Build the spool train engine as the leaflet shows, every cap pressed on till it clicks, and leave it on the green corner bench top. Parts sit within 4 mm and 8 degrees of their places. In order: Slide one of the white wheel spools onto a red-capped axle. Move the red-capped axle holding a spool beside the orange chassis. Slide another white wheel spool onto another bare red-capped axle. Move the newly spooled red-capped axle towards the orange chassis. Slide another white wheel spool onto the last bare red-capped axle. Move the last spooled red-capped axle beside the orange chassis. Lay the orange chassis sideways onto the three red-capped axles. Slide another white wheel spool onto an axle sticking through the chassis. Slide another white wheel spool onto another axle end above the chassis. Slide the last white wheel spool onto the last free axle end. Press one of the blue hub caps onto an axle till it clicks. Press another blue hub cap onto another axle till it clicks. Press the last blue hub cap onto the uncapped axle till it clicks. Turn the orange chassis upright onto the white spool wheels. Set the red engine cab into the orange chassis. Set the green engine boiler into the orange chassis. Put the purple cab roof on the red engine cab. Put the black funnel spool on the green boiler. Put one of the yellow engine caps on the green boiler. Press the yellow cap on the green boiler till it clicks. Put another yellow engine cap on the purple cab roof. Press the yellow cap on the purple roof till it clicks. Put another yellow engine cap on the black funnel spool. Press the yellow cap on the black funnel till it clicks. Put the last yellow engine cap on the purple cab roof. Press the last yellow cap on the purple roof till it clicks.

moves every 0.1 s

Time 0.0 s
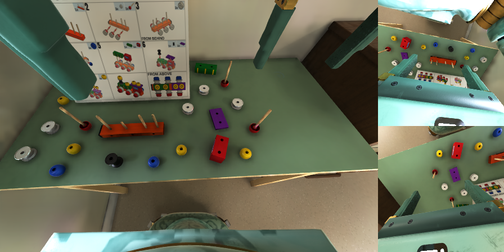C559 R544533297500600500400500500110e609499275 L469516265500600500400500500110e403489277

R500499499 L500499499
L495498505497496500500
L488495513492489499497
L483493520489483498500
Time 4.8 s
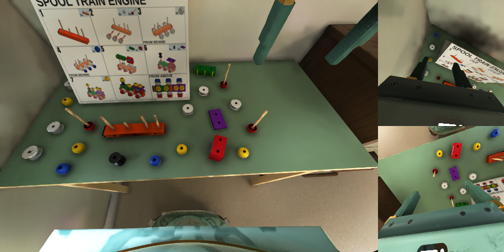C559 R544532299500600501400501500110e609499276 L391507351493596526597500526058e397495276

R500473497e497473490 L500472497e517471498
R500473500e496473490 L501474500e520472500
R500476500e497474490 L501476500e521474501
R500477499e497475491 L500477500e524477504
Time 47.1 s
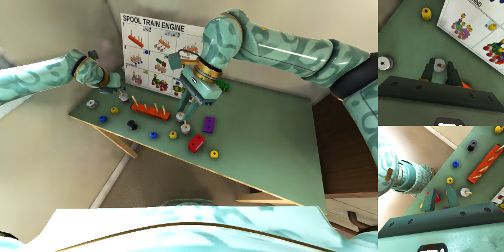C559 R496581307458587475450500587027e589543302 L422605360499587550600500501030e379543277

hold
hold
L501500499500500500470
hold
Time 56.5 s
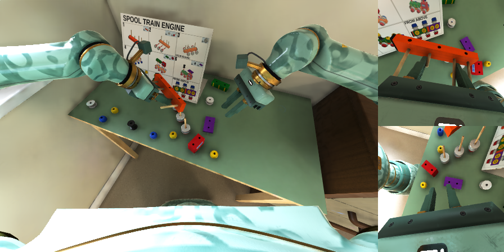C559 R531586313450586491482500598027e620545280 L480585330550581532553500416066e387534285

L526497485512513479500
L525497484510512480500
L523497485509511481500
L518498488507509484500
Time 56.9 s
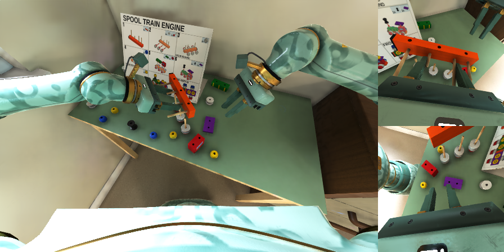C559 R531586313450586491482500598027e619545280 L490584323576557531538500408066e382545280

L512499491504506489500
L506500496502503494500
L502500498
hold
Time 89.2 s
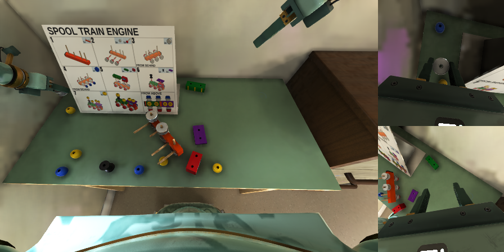C559 R552546346465587535571500571058e618529280 L368595349504586551600501490037e365531250

L524475464499518500500
L534484463499522500500
L540492463499523499500
L543496463499524499500
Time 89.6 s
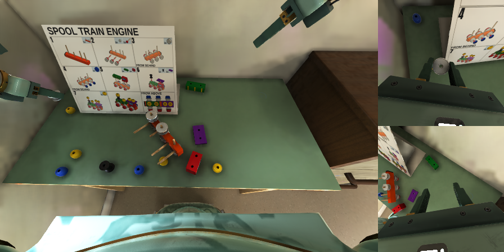C559 R552546346465587535571500571058e618529280 L381588333518586547592501462037e362535235

L544497462499524500500
L544497462499524500500
L544497462499524499500
L544497463499525499500
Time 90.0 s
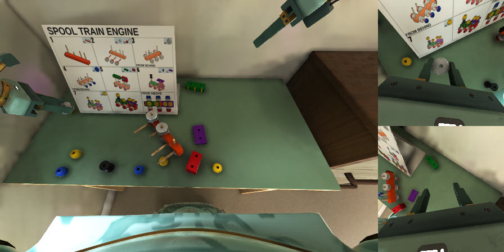C559 R552546346465587535571500571058e618529280 L400586317533587537573501432037e362538227

L545497464500525500500
L547497467499524500500
L549497470499524499500
L551497474499524499500
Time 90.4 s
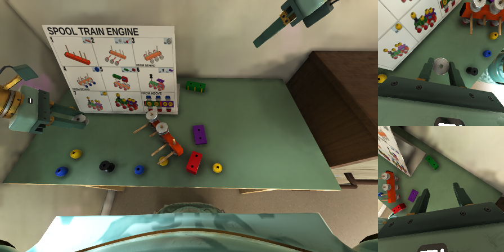C559 R552546346465587535571500571058e618529280 L420585303544587523545501410037e362538226

L552497478499524500500
L553497483500524500500e502483539
L554497486500524499500e507476547
L554496487500524499500e512471553
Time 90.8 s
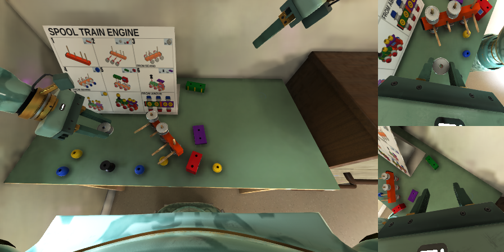C559 R552547346465587535571500571058e618529280 L443585295549587506510501401037e363532242

L554497487500524500500e518474556
L553497488499523500500e527477559
L553496488499523499500
L552496487500523499500
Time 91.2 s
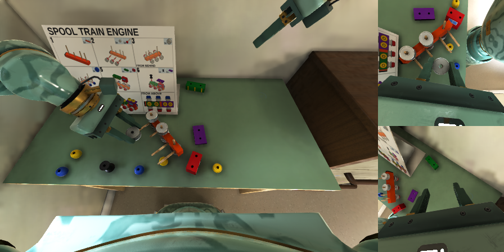C559 R552547346465587535571500571058e618529280 L465583290547587488476500403037e375520267

L548497489500521499500
L538498492500517499500
L526498493500512499500
L514498495500506499500
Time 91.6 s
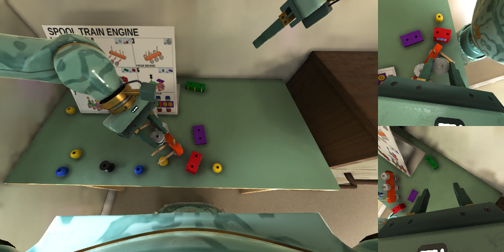C559 R552547346465587535571500571058e618529280 L482582286543587477452500412037e389517284

hold
hold
hold
L511500501e512495508
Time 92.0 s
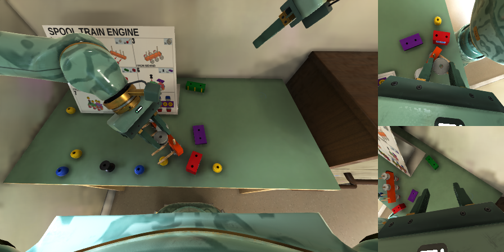C559 R552547346465587535571500571058e618529280 L483582286543587476450501413037e390517285

L521502503
L521504503
L513505502
L505505501
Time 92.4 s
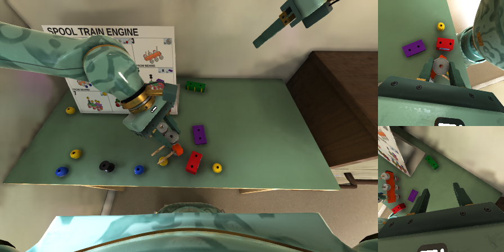C559 R552547346465587535571500571058e618529280 L490584287543587476450500413037e398516290

L501505500
L500504499
L500504499
hold
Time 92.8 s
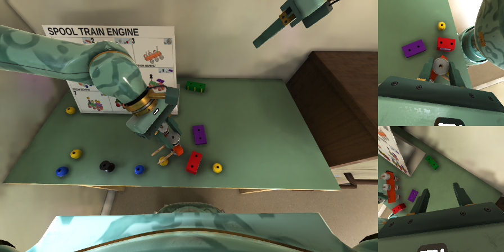C559 R552547346465587535571500571058e618529280 L491586287543587476450500413037e398518291

hold
hold
L500506500
L500513500
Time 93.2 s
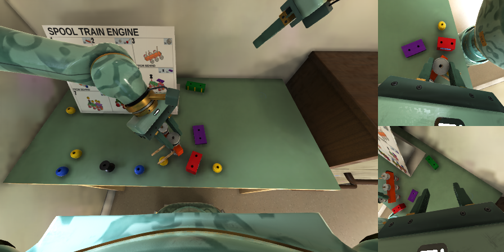C559 R552547346465587535571500571058e618529280 L491587287543587476450500413037e398518291

L500513499
L500509499
L500506499
L500504500500500500521
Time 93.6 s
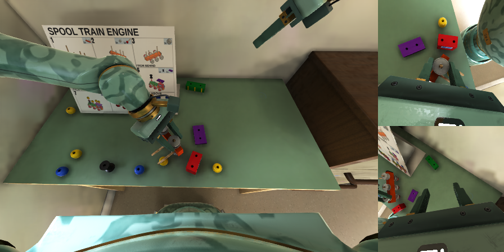C559 R552547346465587535571500571058e618529280 L491592287543587476450500413037e399521292

hold
hold
hold
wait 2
L498483498
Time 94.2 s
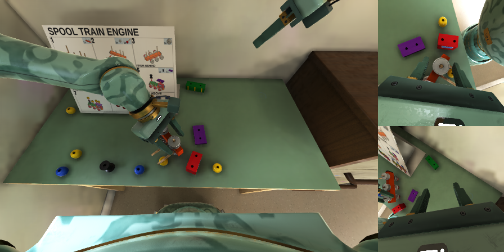C559 R552547346465587535571500571058e618529280 L491592287543587476450500413058e399521292

L493468495500502500500
L478470486500507500500
L463480477500513500497
L455492473500516501500e466498470
